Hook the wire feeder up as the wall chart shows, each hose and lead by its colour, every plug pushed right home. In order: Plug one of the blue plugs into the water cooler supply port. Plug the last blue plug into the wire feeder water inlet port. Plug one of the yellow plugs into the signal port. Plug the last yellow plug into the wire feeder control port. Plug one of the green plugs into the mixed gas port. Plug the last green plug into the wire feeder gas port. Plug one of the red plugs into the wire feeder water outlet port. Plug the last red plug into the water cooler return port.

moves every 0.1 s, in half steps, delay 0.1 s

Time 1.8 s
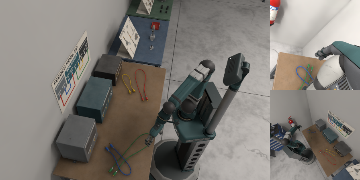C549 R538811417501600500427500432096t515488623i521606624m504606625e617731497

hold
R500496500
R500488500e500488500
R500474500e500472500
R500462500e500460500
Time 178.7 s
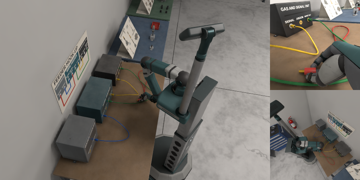C549 R523896565428569497496500600003t515534624i518560625m507544566e530786571

R502466501t503518494i500483493m500500497
R500468500t504512496i502488496m500500497
R500476500i502488496m500500498
R500488500
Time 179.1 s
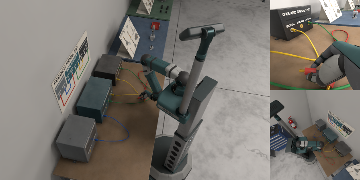C549 R523889565428569497496500600004t515533624i516560625m507544563e530780571

R500496500t502514496
hold
hold
hold
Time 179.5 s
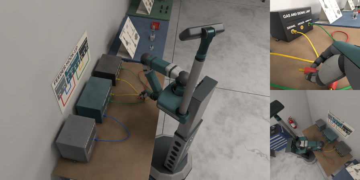C549 R523888565428569497496500600004t515533624i516560625m507545562e530780571

hold
hold
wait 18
Rt501513496
hold
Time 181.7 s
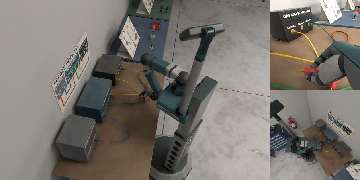C549 R523888565428569497496500600004t515533624i516560625m507545562e530780571

R498496499
R484482487500494500500
R467468473500486500500
R446464457500478500500
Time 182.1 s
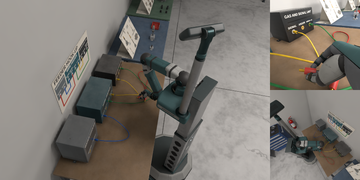C549 R521886563428569495492500600004t515533624i516560625m507545562e527776568

R427468445498472499500
R418474437493472501500
R414482436485478499500t502516495i503485495
R413490437472486496500t502519493i503482493
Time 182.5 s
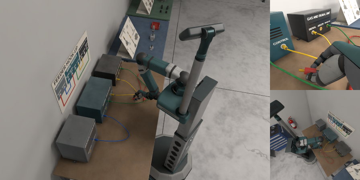C549 R506880551431569479474503596004t515533624i516560625m507545562e517764553

R411494438464496492500t502522492i503479492
R411498438457504488500t503525490i504477490
R414502440455512482500t503527489i505474488
R418506446454518480500t504528488i506473487
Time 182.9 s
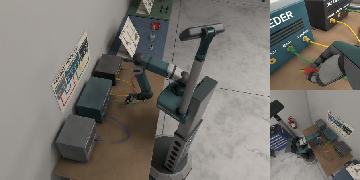C549 R487879537435564459474532591003t515534624i515560625m507545562e513751536

R424508455458524477500i505473487
R431510463461528475500
R441512470465532472500
R452514483470536472500
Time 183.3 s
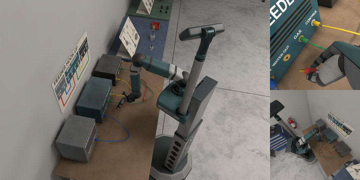C549 R471881528437561452498560580003t514534624i517560625m507545562e512745526

R463518496475538475500
R477518508481534481500
R491516516488526484500
R500510513493516492500t505525490i503476489
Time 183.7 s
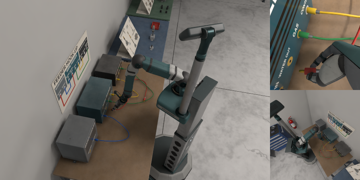C549 R464885527435564458528571565003t514534624i517560625m507545562e512746525

Rt504517494i501483493
R501500503t504512497i501488496
Rt503512496
hold
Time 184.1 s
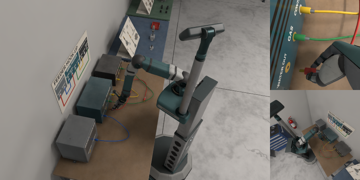C549 R464885529435565460533571562004t515533624i516560625m507545562e512746526

hold
hold
hold
hold
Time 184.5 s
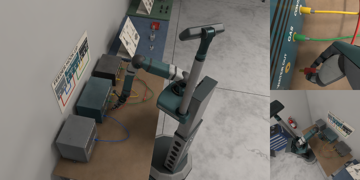C549 R464885529435565460533571562004t515533624i516560625m507545562e512746526

hold
hold
hold
hold
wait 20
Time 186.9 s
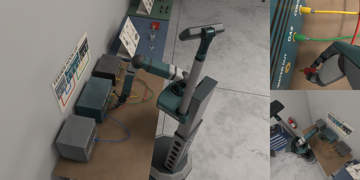C549 R464885529435565460533571562004t515533624i516560625m507545562e512746526

R504500500499504502500
R507500499497508505500
R504500497496512507500
R496502498495514509500
R485502503496512507500
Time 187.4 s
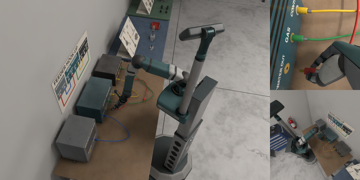C549 R465885529431562463534573559004t515533624i516560625m507545562e512747525

R477500506497508505500
R477500506498506504500
R479500505
hold
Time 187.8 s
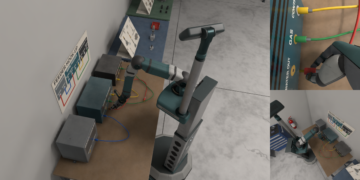C549 R460886529426558466534576555004t515533624i516560625m507545562e511749525

hold
hold
hold
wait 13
R495500502
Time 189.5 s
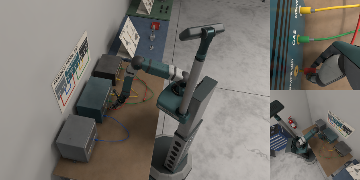C549 R459885530426558466534576555004t515533624i516560625m507545562e511749525

R492500502
R492500502
R492500502
R492500502
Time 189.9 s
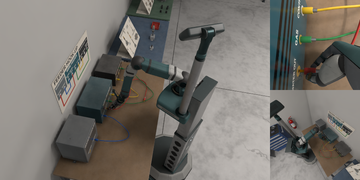C549 R457886530426558466534576555004t515533624i516560625m507545562e511749525

R492498502
R492498502
R492500502
Rt503515495i502484494
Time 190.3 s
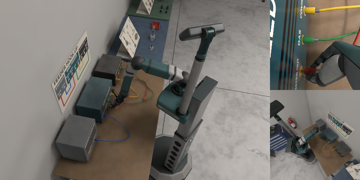C549 R456885530426558466534576555004t515534624i516561625m507545562e511749525

Rt504518494i503481492
Rt505521493i504479491
Rt505524491i505476489
R496500500t505530487i505471485
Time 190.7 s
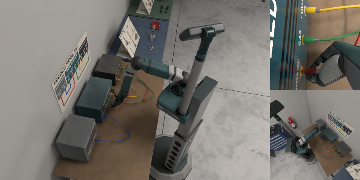C549 R456885530426558466534576555003t514534624i517560625m507545562e511750525

R492498498503496504500t506531486i505469484
R490496497503494506500t506532485
R488496498503494506500
R485496499503496506500
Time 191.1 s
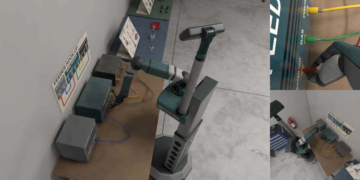C549 R455885530425557465531576558002t515535624i516560625m507545562e511750525

R485496499503496506500
R482496499503496506500
R479496500
R478496499502498505500t505530487
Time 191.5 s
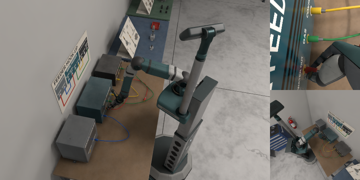C549 R454885530425555464527576559001t514536623i516561625m507545562e510750525

R479496500
R479496500
hold
R482496499
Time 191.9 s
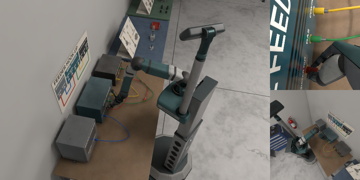C549 R452885530425555464526576560001t513537623i516562625m507545562e510751525

Rt507527487
hold
R485496499t506521492i505474489
R491498500500500500500t502507498i501491497
R500500500t500499500i500501500
R503500499t500497500i500503500
R504502497t500495500i500504500
Rt501486500i500511500m500499505
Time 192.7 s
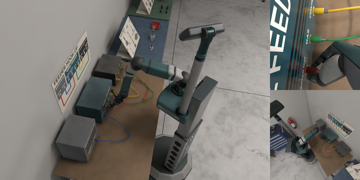C549 R453885530425555464526576560005t513534624i515565625m507545562e510751525

R503500499m500499506
R504496502t501491501i500504500m499501507
R507494504t501497501m499500506
R511490508500502500500m499500505
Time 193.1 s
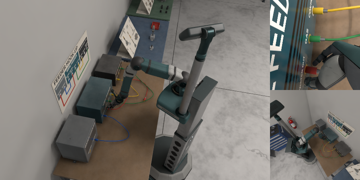C549 R453884530425555464526576560022t514522624i515573625m506544569e511750525

R515486510500504500500m500500502
R519480515500504500500m500500502
R527474517500504500500
R543468514503498499500
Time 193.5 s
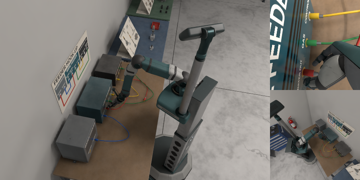C549 R457881533424555466528576559021t515522625i515573625m506544573e513745527

R554464513507492499500m500500501
R562464520516476500500
R565468531526462498500
R568474539531458497500
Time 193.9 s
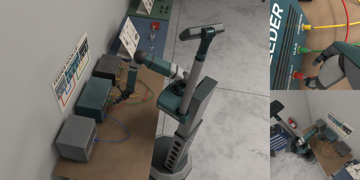C549 R469873537428559462521569569021t515522625i515572625m506544574e517736532

R569482540534458496500
R572488539534456496500
R575492538535458494500
R577496539534458491500
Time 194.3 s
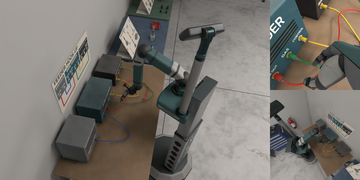C549 R483870544441569458500552585021t515522625i515572625m506544574e521733539

R575500538535460489500
R573502537536460488500
R573504537536460488500
R571508536535462485500
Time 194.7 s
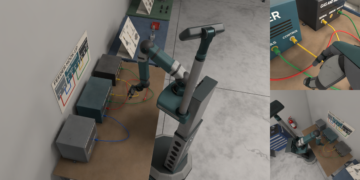C549 R502871553462585464473527592021t515522625i515572625m506544574e528732551

R570510535536462483500
R566512533535462482500
R565514531536462481500
R564516530535462478500
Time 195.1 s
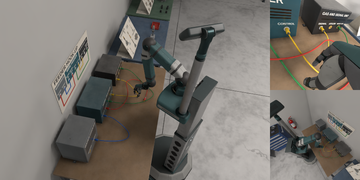C549 R517873561481596480449508586021t515522625i515572625m506544574e532736560

R559518530533462477500
R556520528533462477500
R553524524533462477500
R546528520531462476500
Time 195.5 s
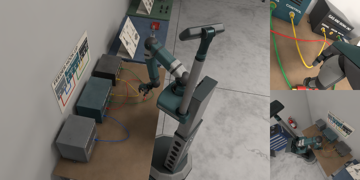C549 R530877568500600502427499569021t515522625i515572625m506544574e536742568

R536530517530462478500
R524528511524468481500
R513524505517476486500
R505514503509486491500
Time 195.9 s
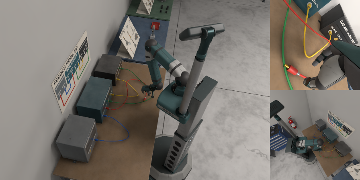C549 R537883571512597523412499548021t515522625i515572625m506544574e536750573

hold
hold
hold
R491512495496502503500
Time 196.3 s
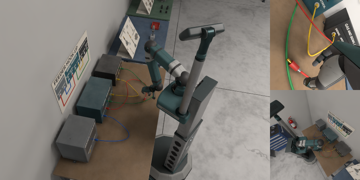C549 R538885572513596526410500544021t515522625i515572625m506544574e536751573

R482524491494502503500
R482530491494502503500
R486530492494502503500
R491528495
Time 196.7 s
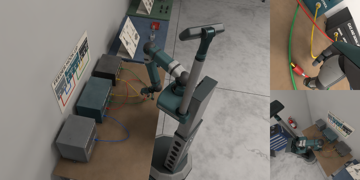C549 R535890570512597523411500545021t515522625i515572625m506544574e533756572

R495526497
R493520501
R488510501500498500500
R484506500500496500500
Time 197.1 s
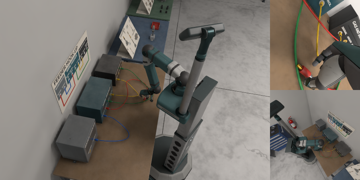C549 R533895570511597521411500545021t515522625i515572625m506544574e531760571

R480506498500494500500
R477506501500494500500
R476504503500496500500
R483500502
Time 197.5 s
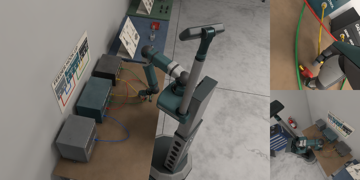C549 R528896570510597522409500542021t515521625i515572625m506544574e529760569

hold
R504502497
R509504496
hold
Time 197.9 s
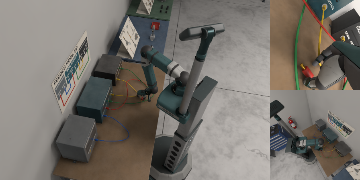C549 R528896570510597522409500541021t515522625i515572625m506544574e529760569

hold
Ri500499500
Rt501499500
R501502498t501505500i500495500
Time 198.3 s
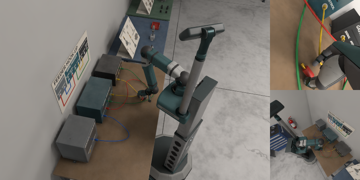C549 R528896570510597522409500542020t515523625i515573625m506544574e529761569

R502502492
R504502488500498500500i500494500
R502502492t500505500i500494500
Rt500505500i500494500
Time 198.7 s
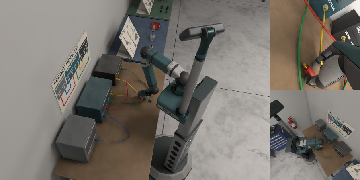C549 R528896568510597522409500541013t515527625i515568626m506544574e528761568

Ri501493500
Rt501505500i501492500
Rt501505500i501492500
Rt500505500i501490499
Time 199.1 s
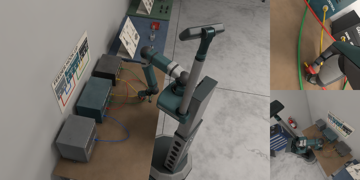C549 R528896568509597522409499541006t515533625i515564627m506544574e528761568

Rt500505500i501489499
Rt501505498i502489497
Rt502517494i504479492m500500498
Rt503527488i506470486m500500497
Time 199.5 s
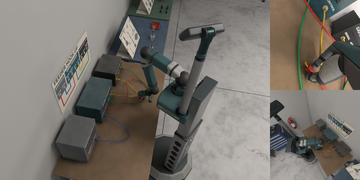C549 R528896568509597522409499541003t515533625i516560627m506544574e528761568

Rt504531486i506468485m500500497
R502504501498502499500t503527489i505472487m500500497
R502502508494510503500t502520492i504478491m500500497
R501502514488522505500t501516494i503482493m500500497
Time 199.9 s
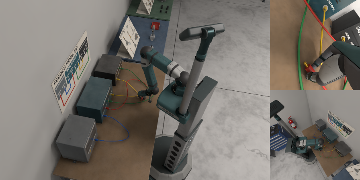C549 R528896569509597520410499543002t515534625i516559626m506544570e529761569

R501502514482532508500t501514496i502485495m500500497
R503502511479536514500t501512496i502488496m500500497
R503502506480538516500t502511497i502490497m500500497
R504502505480540516500t502510497i501491497m500500497
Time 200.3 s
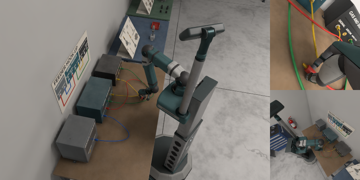C549 R528896570503600505424499564004t514533625i516559626m506544566e531760571

R504502505481540519500i501492498m500500497
R505502503482540520500t503509498i501493498m500501498
R507504504484540521500
R508504502485538524500t503508498
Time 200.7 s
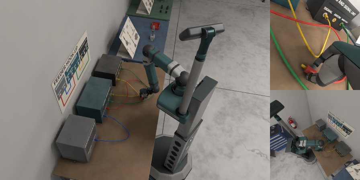C549 R529896570488599493446500584004t515533625i516560626m506545563e533761573

R506504501487538525500m500499501
R506504501488538527500
R507504499489536528500t503507498m500499502
R507506499490536531500
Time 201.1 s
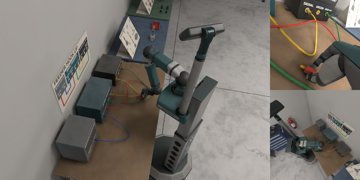C549 R529896570467594490470500595004t515533624i516560626m506544565e534767575

R507506499494534533500i500493498
R508508498495532534500
R508508498496530537500
R508510498498528538500
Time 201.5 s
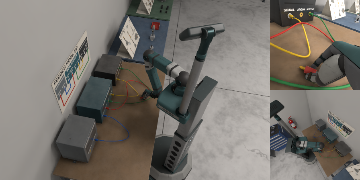C549 R529896570442582497493500600004t516533624i515560626m506544565e535779576

R505508498498520533500
R505508498498514524500
R503506499500508513500
hold
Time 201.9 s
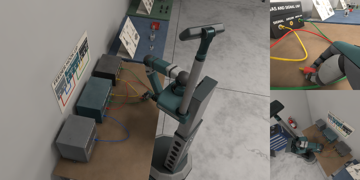C549 R530897570428570504505500600003t516533624i515560626m506544565e536788576

hold
hold
hold
hold
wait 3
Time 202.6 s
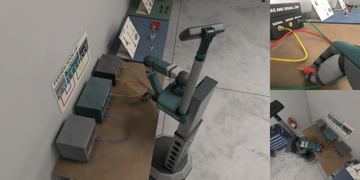C549 R530897570428569504505500600003t516533624i516559626m506544565e537789576

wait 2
Rt501515496i502487496m500500501
R500500500t502524491i504478491
R500492500t503531486i506471486m500500499
R499484502i506470486m500501498
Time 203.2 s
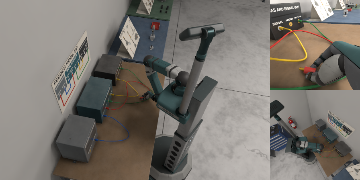C549 R530896570428569504505500600002t516534624i516559626m506544566e536788576

R499472502t503527488i505472487
R500464500t502519493i504479492m500501498
R500468500t501514496i502485495m500500498
R500478500t501515495
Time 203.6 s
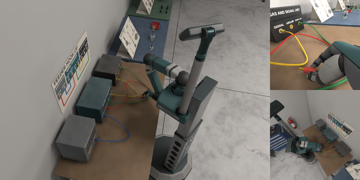C549 R530890570428570504505500600003t516534624i517560626m506545564e536782577

R500488500m500500499
Rt502516495
hold
hold
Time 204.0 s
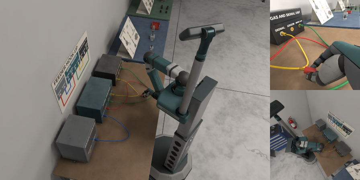C549 R530888570428570504505500600003t515534624i515560626m507545562e536780577

R490490476500492500500
R479482450500482500500
R470478425500474500500
R464476410500468500500t503518494i503483494
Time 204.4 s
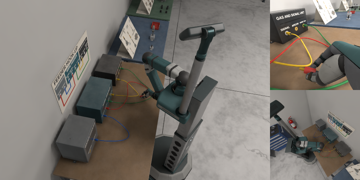C549 R528886565428570499499500600003t515534625i515560626m507545562e532780573

R461478404495466502500
R460482401489468503500t503521493i504480493
R458486400484472505500t503523491i504478491
R458488400480472503500t503526489i504475489
